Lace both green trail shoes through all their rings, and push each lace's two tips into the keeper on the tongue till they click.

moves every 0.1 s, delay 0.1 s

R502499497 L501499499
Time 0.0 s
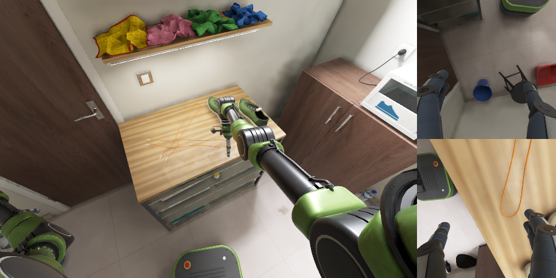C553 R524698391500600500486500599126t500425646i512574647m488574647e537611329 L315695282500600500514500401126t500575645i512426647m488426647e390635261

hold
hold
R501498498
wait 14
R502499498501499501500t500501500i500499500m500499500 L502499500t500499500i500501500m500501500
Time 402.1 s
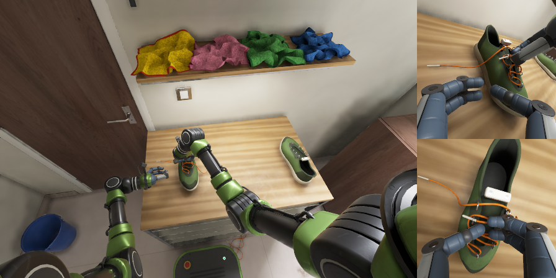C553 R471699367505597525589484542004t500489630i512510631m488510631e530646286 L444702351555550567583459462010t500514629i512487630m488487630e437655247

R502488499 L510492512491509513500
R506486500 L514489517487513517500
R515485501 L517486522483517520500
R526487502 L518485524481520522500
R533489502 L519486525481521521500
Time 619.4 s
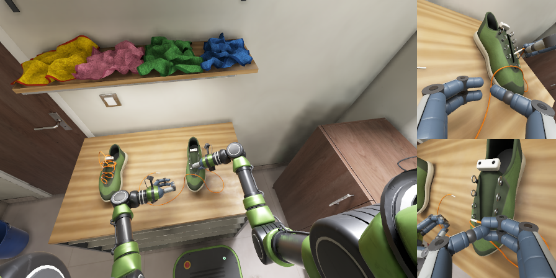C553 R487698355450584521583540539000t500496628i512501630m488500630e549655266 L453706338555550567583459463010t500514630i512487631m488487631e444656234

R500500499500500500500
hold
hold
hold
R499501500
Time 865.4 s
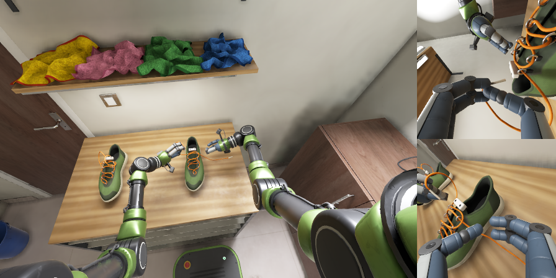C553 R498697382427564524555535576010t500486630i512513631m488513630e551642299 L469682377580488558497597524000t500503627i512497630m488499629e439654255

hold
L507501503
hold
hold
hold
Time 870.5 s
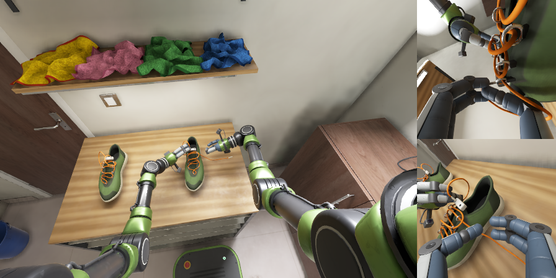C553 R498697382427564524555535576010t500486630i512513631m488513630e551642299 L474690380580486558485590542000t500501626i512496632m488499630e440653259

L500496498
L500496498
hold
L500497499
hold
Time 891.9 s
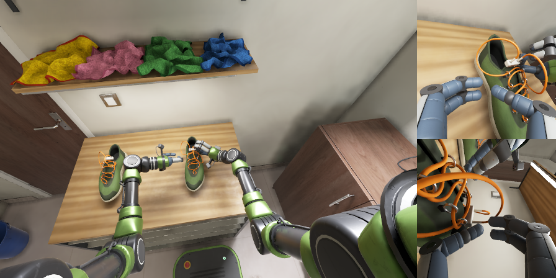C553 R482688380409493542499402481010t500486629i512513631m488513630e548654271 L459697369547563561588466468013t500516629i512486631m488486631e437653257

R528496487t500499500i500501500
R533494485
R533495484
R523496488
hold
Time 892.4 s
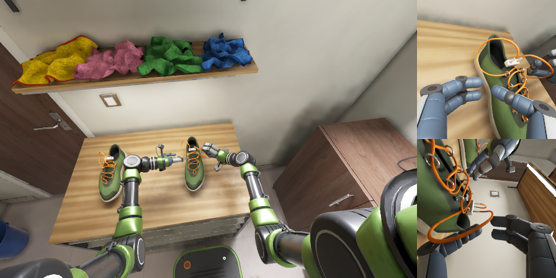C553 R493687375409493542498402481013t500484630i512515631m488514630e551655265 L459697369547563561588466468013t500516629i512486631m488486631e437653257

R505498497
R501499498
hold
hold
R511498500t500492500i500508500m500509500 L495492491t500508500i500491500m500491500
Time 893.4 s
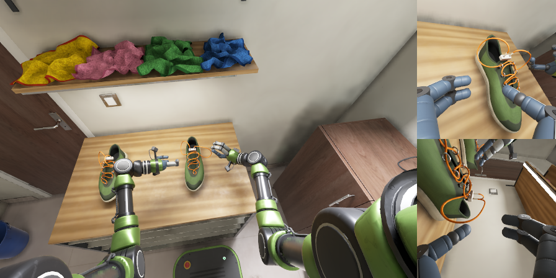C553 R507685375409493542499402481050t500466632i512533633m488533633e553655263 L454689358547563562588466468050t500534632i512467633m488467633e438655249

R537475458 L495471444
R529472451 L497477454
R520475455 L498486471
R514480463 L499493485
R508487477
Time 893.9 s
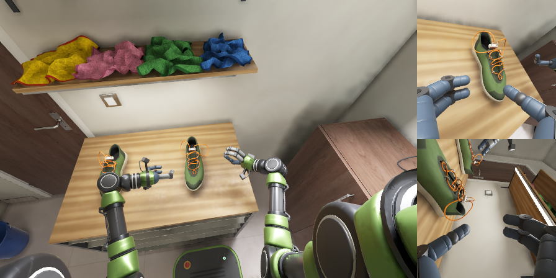C553 R520675360410494542498402481052t500465633i512534634m488534633e552656250 L452679340547563562588466468052t500535633i512466634m488466634e444656233

L500499499500500500500
hold
R500499498
hold
hold
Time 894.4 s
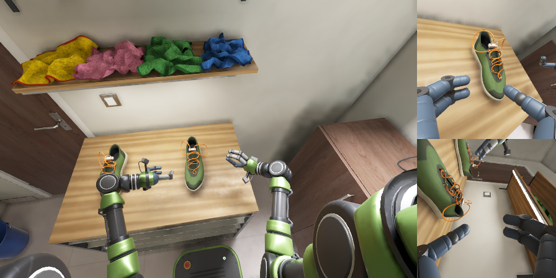C553 R522673355409493542499402481052t500465633i512534634m488534633e550656245 L452679339547564562588466468052t500535633i512466634m488466634e444656231

hold
hold
hold
hold
hold
hold
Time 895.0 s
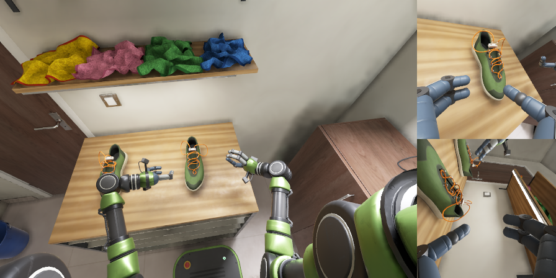C553 R522673355409493542499402481052t500465633i512534634m488534633e550656245 L452679339547564562588466468052t500535633i512466634m488466634e444656231

hold
hold
hold
hold
hold
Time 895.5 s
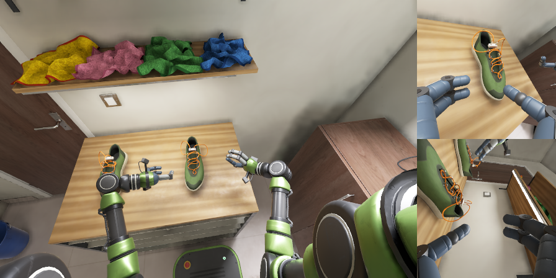C553 R522673355409493542499402481052t500465633i512534634m488534633e550656245 L452679339547564562588466468052t500535633i512466634m488466634e444656231

hold
hold
hold
hold
hold
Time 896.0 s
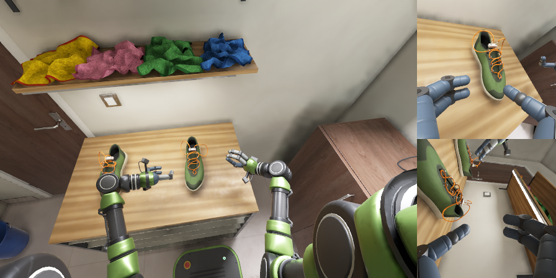C553 R522673355409493542499402481052t500465633i512534634m488534633e550656245 L452679339547564562588466468052t500535633i512466634m488466634e444656231

done
